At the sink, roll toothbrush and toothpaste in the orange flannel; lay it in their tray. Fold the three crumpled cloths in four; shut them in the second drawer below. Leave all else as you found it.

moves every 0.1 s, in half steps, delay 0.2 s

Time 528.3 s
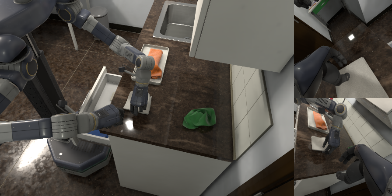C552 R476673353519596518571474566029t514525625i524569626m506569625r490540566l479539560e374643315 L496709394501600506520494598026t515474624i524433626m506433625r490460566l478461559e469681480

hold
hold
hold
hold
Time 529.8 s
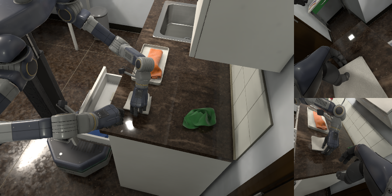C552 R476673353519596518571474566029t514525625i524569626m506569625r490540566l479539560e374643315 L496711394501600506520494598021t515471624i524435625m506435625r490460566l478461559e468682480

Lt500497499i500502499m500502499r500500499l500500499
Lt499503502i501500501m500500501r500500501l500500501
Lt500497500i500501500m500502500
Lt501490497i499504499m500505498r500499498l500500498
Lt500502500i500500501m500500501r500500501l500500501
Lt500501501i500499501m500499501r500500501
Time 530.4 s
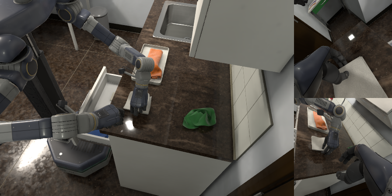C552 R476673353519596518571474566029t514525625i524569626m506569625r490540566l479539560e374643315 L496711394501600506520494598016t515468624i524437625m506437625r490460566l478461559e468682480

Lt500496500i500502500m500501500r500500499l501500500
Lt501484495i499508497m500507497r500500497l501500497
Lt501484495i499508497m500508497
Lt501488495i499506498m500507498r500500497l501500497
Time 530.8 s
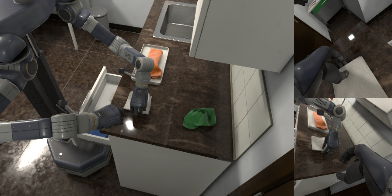C552 R476673353519596518571474566029t514525625i524569626m506569625r490540566l479539560e374643315 L496711394501600506520494598011t516465624i523438625m506438625r490460566l479461559e468682480

Li499506498r500500497
Lt501489496m499506498l500500498
Li499507498r500500497l500500498
Lt501488495l500500498
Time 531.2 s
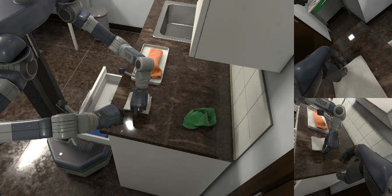C552 R476673353519596518571474566029t514525625i524569626m506569625r490540566l479539560e374643315 L496711394501600506520494598000t516457622i523442624m507443624r491460561l479461556e468682480

Lm500506497r500499497l500499498
Li499507498l500499498
Lm500507497r499499498
Lr499499499l500499499
Lt501487495i499508497
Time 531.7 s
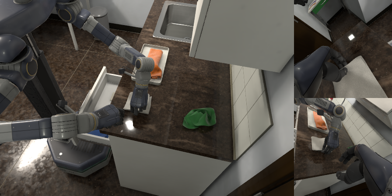C552 R476673353519596518571474566029t514525625i524569626m506569625r490540566l479539560e374643315 L496711394501600506520494598000t516457622i523442625m506443624r491459557l479460552e468682480

Lr500498499l500499499
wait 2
L500492503
L499486506
L498478507
L499472508
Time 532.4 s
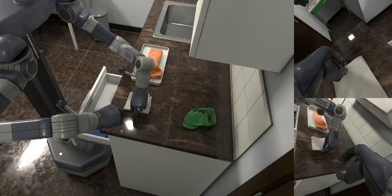C552 R476673353519596518571474566029t514525625i524569626m506569625r490540566l479539560e374643315 L496710394501600506520494598000t516457622i523443625m506444624r490457556l478458551e468682480

L500466510
L498464511
L498462511
L498460511498500501500
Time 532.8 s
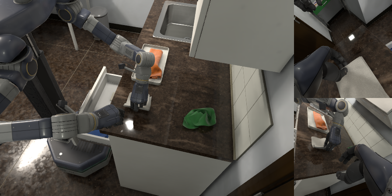C552 R476673353519596518571474566029t514525625i524569626m506569625r490540566l479539560e374643315 L496703396501600506520494598000t516457622i523443625m506444624r490457556l478458551e470680481

L498456514
L497454515496500501500
L493448518493500500500
L491442522494500502500
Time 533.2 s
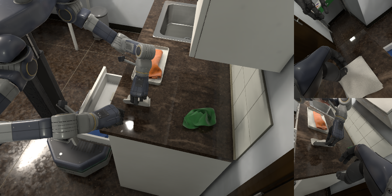C552 R476673353519596518571474566029t514525625i524569626m506569625r490540566l479539560e374643315 L496694398501600504520496598000t516457622i523443625m506444624r490457556l478458551e472677481

L491442522494500502500e513484513
L491448524491500502500e511488517
L488456527491500502500
L486464528494500502500
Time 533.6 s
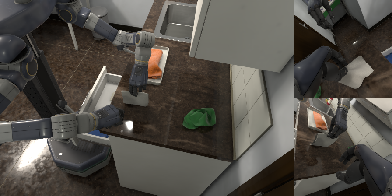C552 R476673353519596518571474566029t514525625i524569626m506569625r490540566l479539560e374643315 L494683402500600499520501598000t516457622i523443625m506444624r490457556l478458551e474675483

L480472533494500502500
L475478539494500502500
L466482548494500502500
L458484554494500502500
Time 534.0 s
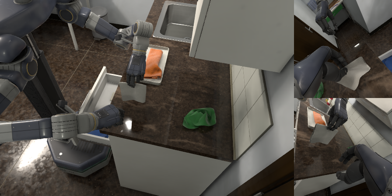C552 R476673353519596518571474566029t514525625i524569626m506569625r490540566l479539560e374643315 L491675408499600493520507598000t516457622i523443625m506444624r490457556l478458551e474675488

L454486558496500501500
L452488559496500501500e484518545
L452490556e487510553
L456490551497502502500e488504554
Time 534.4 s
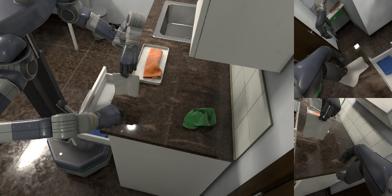C552 R476673353519596518571474566029t514525625i524569626m506569625r490540566l479539560e374643315 L482672420498599489520511597000t516457622i523443625m506444624r490457556l478458551e470681494

L465494540497502502500e491500547
L475496529498500501500e491502532
L485498517e495502514
hold
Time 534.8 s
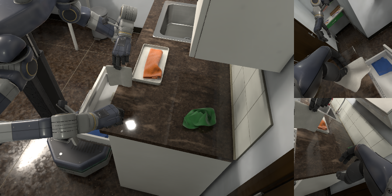C552 R476673353519596518571474566029t514525625i524569626m506569625r490540566l479539560e374643315 L473670429497599486520514597000t516457622i523443625m506444624r490457556l478458551e467682506

hold
hold
hold
hold
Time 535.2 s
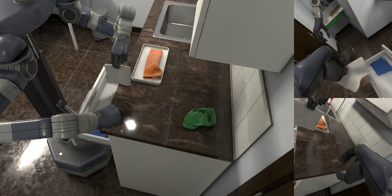C552 R476673353519596518571474566029t514525625i524569626m506569625r490540566l479539560e374643315 L472670431497599487520514597000t516457622i523443625m506444624r490457556l478458551e467683508

hold
hold
hold
hold
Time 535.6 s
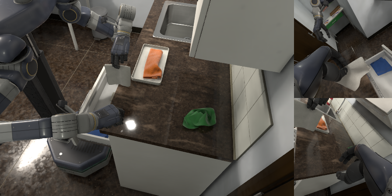C552 R476673353519596518571474566029t514525625i524569626m506569625r490540566l479539560e374643315 L472670431497599487520514597000t516457622i523443625m506444624r490457556l478458551e467682508

hold
hold
hold
hold
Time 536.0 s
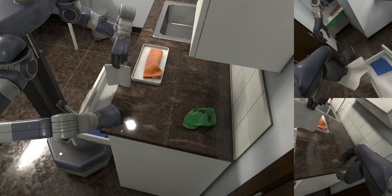C552 R476673353519596518571474566029t514525625i524569626m506569625r490540566l479539560e374643315 L472670431497599487520514597000t516457622i523443625m506444624r490457556l478458551e467682508

hold
hold
hold
hold
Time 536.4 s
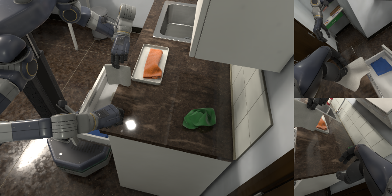C552 R476673353519596518571474566029t514525625i524569626m506569625r490540566l479539560e374643315 L472670431497599487520514597000t516457622i523443625m506444624r490457556l478458551e467682508

hold
hold
hold
hold
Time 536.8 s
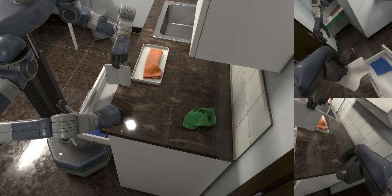C552 R476673353519596518571474566029t514525625i524569626m506569625r490540566l479539560e374643315 L472670431497599487520514597000t516457622i523443625m506444624r490457556l478458551e467682508

hold
hold
hold
hold
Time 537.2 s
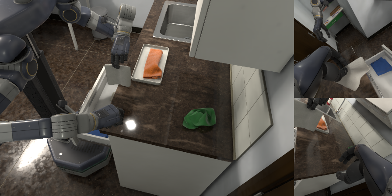C552 R476673353519596518571474566029t514525625i524569626m506569625r490540566l479539560e374643315 L472670431497599487520514597000t516457622i523443625m506444624r490457556l478458551e467682508

hold
hold
hold
hold
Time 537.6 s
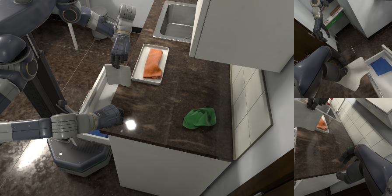C552 R476673353519596518571474566029t514525625i524569626m506569625r490540566l479539560e374643315 L472670431497599487520514597000t516457622i523443625m506444624r490457556l478458551e467682508

L496498505
L484502515e492502519
L469510526e484506538
L456516538e471520537
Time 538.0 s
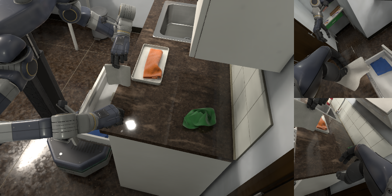C552 R476673353519596518571474566029t514525625i524569626m506569625r490540566l479539560e374643315 L472670431497599487520514597000t516457622i523443625m506444624r490457556l478458551e467682508

L447522546e460524543
L442526549e449526552
L442530552e440526553
L448534550e432530549
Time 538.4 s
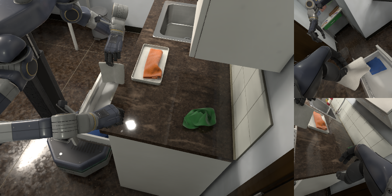C552 R476673353519596518571474566029t514525625i524569626m506569625r490540566l479539560e374643315 L463674438497599486520514597000t516457622i523443625m506444624r490457556l478458551e460686516

L452538546e426530544
L464538538e425524537
L475538529e427520530
L484542522e431520522
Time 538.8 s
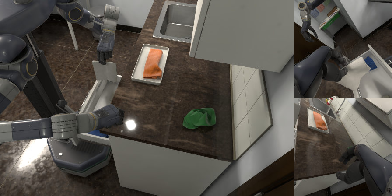C552 R476673353519596518571474566029t514525625i524569626m506569625r490540566l479539560e374643315 L451683450497599486520514597000t516457622i523443625m506444624r490457556l478458551e445692527

R498500501 L493548518e432524507
L497556515e429518509
L497562515e424514505
L497566515e420516494
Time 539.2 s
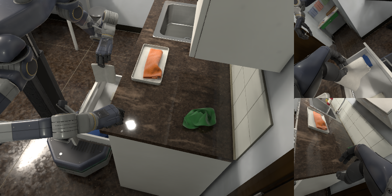C552 R476673353519596518571474566029t514525625i524569626m506569625r490540566l479539560e374643315 L448693454497599486520514597000t516457622i523443625m506444624r490457556l478458551e428697531

L497568512e428504505
L497570510e447480536
L498572511e464462555
L497572510e478454557
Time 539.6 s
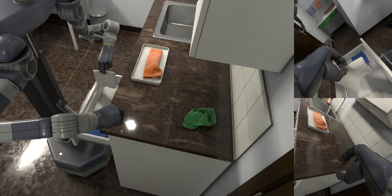C552 R476673353519596518571474566029t514525625i524569626m506569625r490540566l479539560e374643315 L448708456497599486520514597000t516457622i523443625m506444624r490457556l478458551e411700532

L496568508e492456552
L498560507e500464540
L498552504e506472528
L498546501e513476523
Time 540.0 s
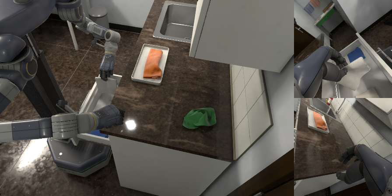C552 R476673353519596518571474566029t514525625i524569626m506569625r490540566l479539560e374643315 L448724458497599487520514597000t516457622i523443625m506444624r490457556l478458551e406691543

L498542501e517478519
L498538501e519480518
L498536501e522480516
L498536501e524482515
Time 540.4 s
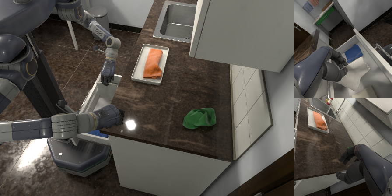C552 R476673353519596518571474566029t514525625i524569626m506569625r490540566l479539560e374643315 L448734458497599487520514597000t516457622i523443625m506444624r490457556l478458551e409685549

L498534501e526484511
L498532501e524486509
L498530501e515494503
L498528501
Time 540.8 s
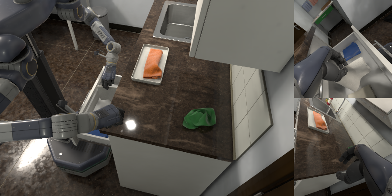C552 R476673353519596518571474566029t514525625i524569626m506569625r490540566l479539560e374643315 L448742458497599487520514597000t516457622i523443625m506444624r490457556l478458551e414681552

L499528498
L497530492
L495528486
L493524478502500499500
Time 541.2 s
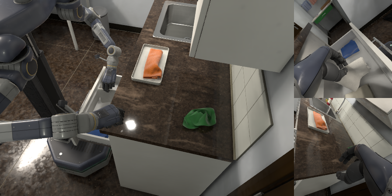C552 R476673353519596518571474566029t514525625i524569626m506569625r490540566l479539560e374643315 L448749458497599487520514597000t516457622i523443625m506444624r490457556l478458551e416681551

L492524473
L493520470503500498500
L494516472504500499500
L492514473504500499500
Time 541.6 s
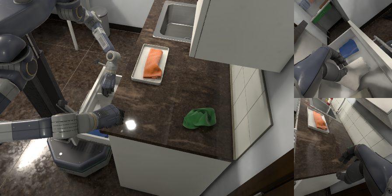C552 R476673353519596518571474566029t514525625i524569626m506569625r490540566l479539560e374643315 L446755453497599488520513597000t516457622i523443625m506444624r490457556l478458551e418685548

L492514473504500499500
L492514473504500499500
L493514475503500498500
L493516475503500498500
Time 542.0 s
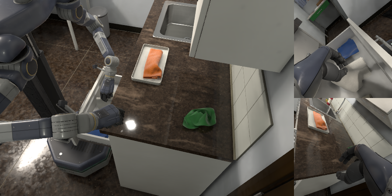C552 R476673353519596518571474566029t514525625i524569626m506569625r490540566l479539560e374643315 L445758447498600492520509597000t516457622i523443625m506444624r490457556l478458551e421690543

L493520475506500498500
L495520476506500498500
L495520476506500498500
L494522479506500498500
